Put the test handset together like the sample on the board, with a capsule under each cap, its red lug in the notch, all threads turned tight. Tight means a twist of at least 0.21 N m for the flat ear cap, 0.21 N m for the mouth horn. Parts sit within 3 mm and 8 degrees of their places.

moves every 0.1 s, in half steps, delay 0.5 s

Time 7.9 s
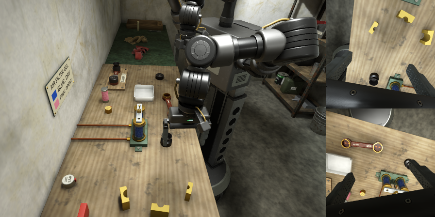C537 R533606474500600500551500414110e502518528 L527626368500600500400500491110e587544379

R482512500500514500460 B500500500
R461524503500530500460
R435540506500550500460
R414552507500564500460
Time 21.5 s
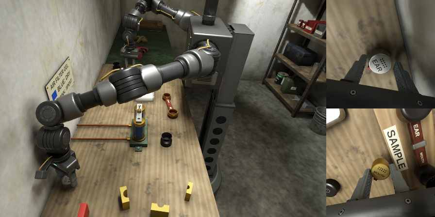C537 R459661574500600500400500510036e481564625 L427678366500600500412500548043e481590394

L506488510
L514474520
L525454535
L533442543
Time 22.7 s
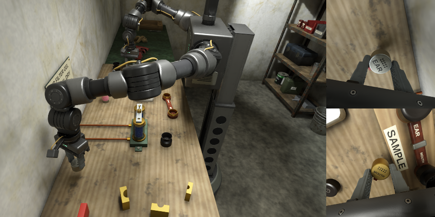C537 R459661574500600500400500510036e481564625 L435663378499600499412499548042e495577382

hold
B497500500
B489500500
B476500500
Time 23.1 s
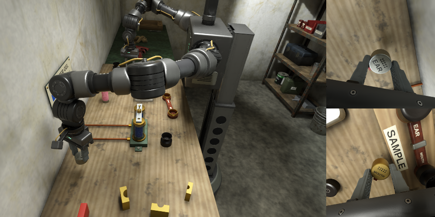C537 R459661574500600500400500510036e481564625 L437661380499600500412500548042e496576381

B463500500
B453500500
B445500500
B438500500
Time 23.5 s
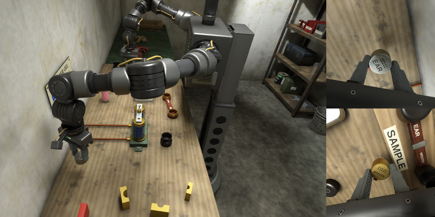C537 R459661574500600500400500510036e483564624 L437661380500600500412500548042e497576381

B434500500
B434500500
B437500500
B440500500
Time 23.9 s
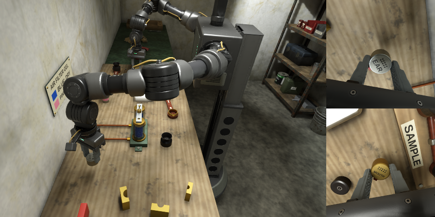C537 R476661573500600500401500510036e501564623 L453661379500600500413500548042e516576380

B447500500
B458500500
B468500500
B481500500
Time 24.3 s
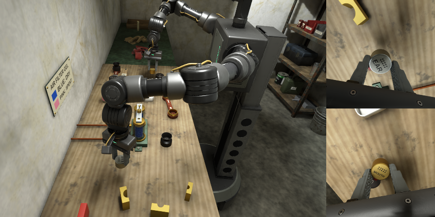C537 R504661571500600500401500510036e529564621 L481661377499600500413500548042e543576378

hold
hold
hold
hold
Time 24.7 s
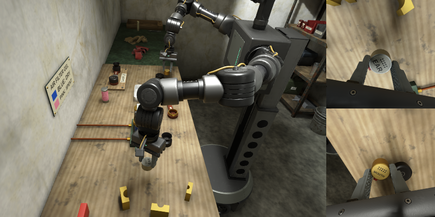C537 R525660570500600500401500510036e548564620 L502660375499600500413499548042e562576376

hold
R504496491500502500500 L510494520
R499494479500506500500 L512494544
R496494467500510500500 L517492571
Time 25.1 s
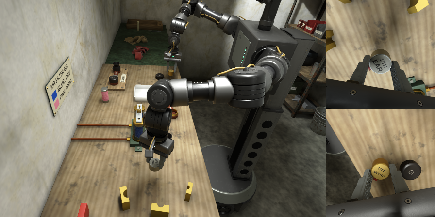C537 R527661569500600500401500510036e550564620 L505661375499600500413500548042e564576376

R496490458500514500500 L520490590e504484500
R499488448500516500500 L529488610e496474509
R499486444500518500500 L532486621
R498488441499518502500 L533488628
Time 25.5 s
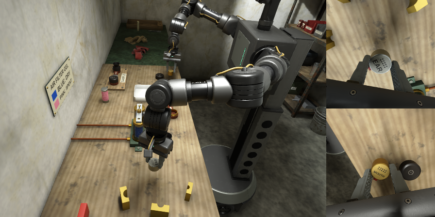C537 R528660568500600500401500511036e549564618 L506660378499600500412500548042e565576375

R495490442499518502500 L533490628e472474531
R495490442500518500500 L532490625e464466542
R496490440500518500500 L534488626e457470550
R498490441500518500500 L533490628e450482556
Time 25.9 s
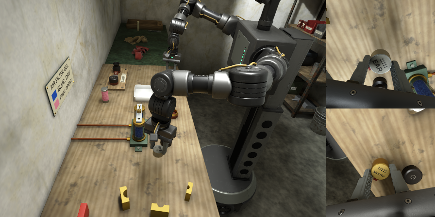C537 R527658559501600500402501521036e546563610 L510659397499600499413500548042e564572376

R498492441500518500500 L533492628e447480567
R496494440499518502500 L533494628
R496496440499518502500 L533494628
R496498440500518500500 L532496629
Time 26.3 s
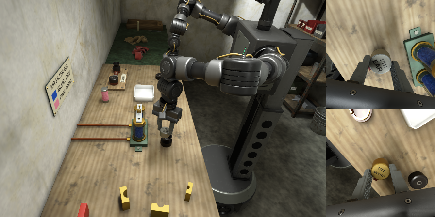C537 R526656547500600500406500534036e543563599 L517657422499600499413500548042e557567384

R497502443498518499500 L530500624
R498510450500516500500 L529506612e454494598
R497514461499514502500 L526512593e464498587
R499516475499510502500 L517516564
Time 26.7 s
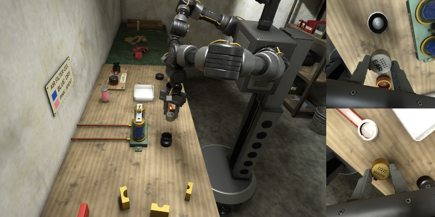C537 R525655535500600500411500546036e541563588 L524655448499600499412500548042e546564399

R500514487500506500500 L509518540
R500510496 L505512518
hold
hold
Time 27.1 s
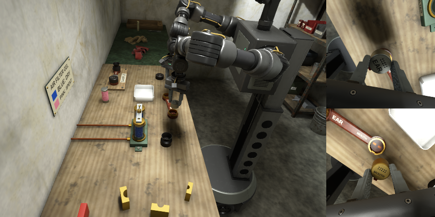C537 R524656524500600500417500556036e540566578 L530656472499600499413500548042e537562419

hold
hold
hold
R490522493 L489524490
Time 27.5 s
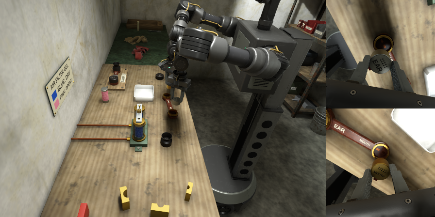C537 R524659521500600500420500559036e539567576 L532659480500600500413500548042e534564424

R481544484497502501500 L480548481501500503500
R483552485 L481554480
R488540492 L490540488
R498528499 L496526498
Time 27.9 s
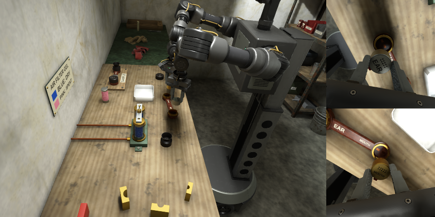C537 R524659521500600500419500559036e539567576 L532659479500600500413500548042e534564424

R502518501 L501516503
R502516501 L502516501
R500518500 L503518499
R500518500 L501518498
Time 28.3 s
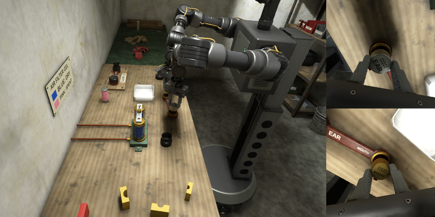C537 R521668518500600499420501560036e538574573 L528668476499600500412499548042e533572422

R500516500 L500516500
R502514501 L500514500
R502510501 L502510501
R500506500 L500506500
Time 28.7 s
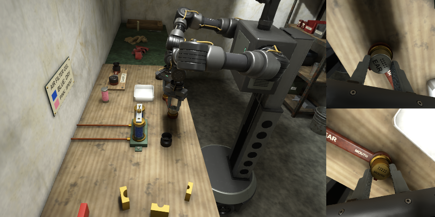C537 R521671519500600499420500560036e538577573 L529672476498600500413499549042e532575422

L500502500
hold
hold
R502498501500500500516 L502498501500500500516
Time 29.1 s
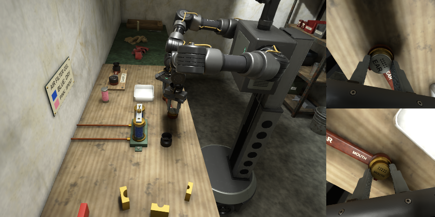C537 R521674519500600499420500560036e538579572 L528675476498600500413499548042e532577422

hold
hold
L500500500
R500500500
hold
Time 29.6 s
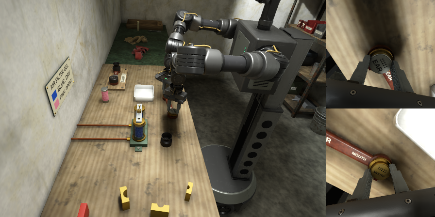C537 R521675519500600499420500560036e538579572 L528675476498600500413499548042e532578422

R500492500 L499492502
R501476503 L499478502
R502458510 L496458507e505460503
R507444521 L490442515
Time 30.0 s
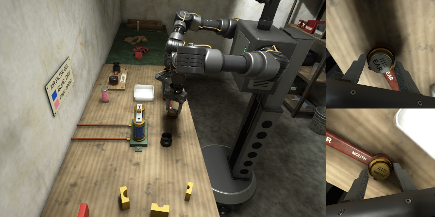C537 R521675519500600499420500560052e538579572 L528675476498600500413499548058e532578422

R511444537e507452539 L480442528
R513456551 L472454540
R510474552 L471472541
R508488542 L474488534
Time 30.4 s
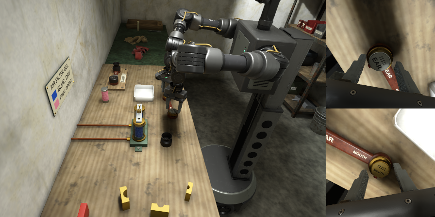C537 R521670519500600499420500560052e538576574 L528671477499600500413498549058e533574423

R506496525 L483496521
L494500508
R502500501
hold
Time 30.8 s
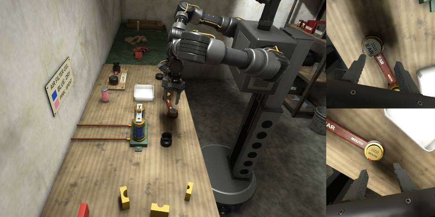C537 R524661528499600499420500560052e539569583 L523661484498600500413499548058e532567429

hold
B501500499
B504500491
B510500476
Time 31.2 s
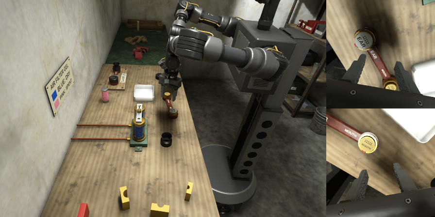C537 R524661531500600499420500560052e540568587 L521661486499600500413499548058e532567431

L496500503 B516499458
B522499444
R496502509 L496502509 B525499436
L500500504 B527498432
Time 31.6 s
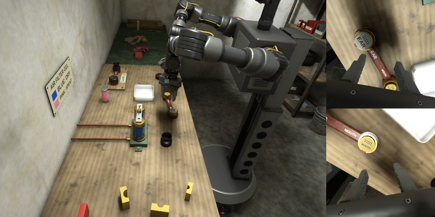C537 R524661532500600499420500560052e539568587 L520661487498600500413498549058e531567432

B526498433
B523499442
B518499455
R503498495 B513499468
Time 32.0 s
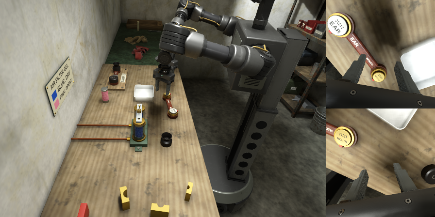C537 R520661551500600499430500572052e543568603 L509661508499600501421499562058e511567451

B506500485
R501498494 L501498494
hold
R502498496
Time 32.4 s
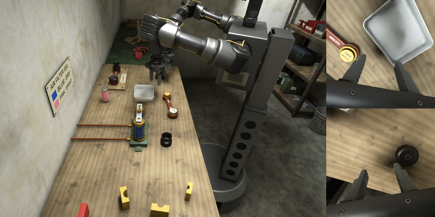C537 R518661575500600499444501583052e551568621 L500661533499600500433499574058e493567477

hold
hold
hold
hold
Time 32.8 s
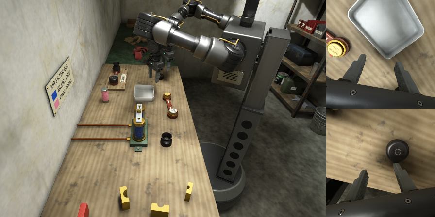C537 R519661577499600499446500584052e552568624 L500661536499600501435499576058e491567481

hold
R518500491
R539500484
R563500471
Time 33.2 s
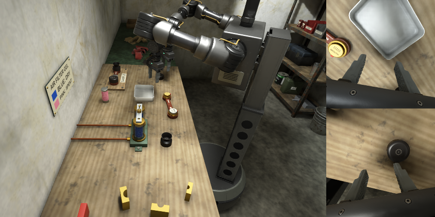C537 R519661577500600499446500584052e552568624 L499661537499600501435499576058e491567481

R581500462 L503500504500498500532
R599500453 L505500518500492500500
R607500450 L509502540500486500500
R600500455e489492468 L514506567500476500500
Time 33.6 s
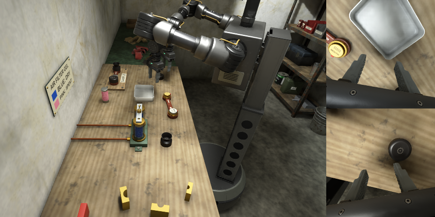C537 R522661576499600499446500584052e552568624 L499661536499600501435499576058e491567481

R585500464 L519508589500466500500
R562500473 L523510607500458500500
R543500481 L525514617501456498500
R520500490 L525518621501454498500
